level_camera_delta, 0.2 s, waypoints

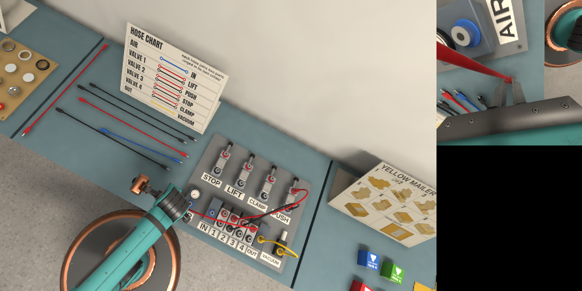R -52 928 77, -14 97 17, -48 8 -87, 13. Base. Camera 961, 16 94 31, 99 -17 0

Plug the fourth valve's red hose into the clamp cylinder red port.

R533431520500500500487 B501499500
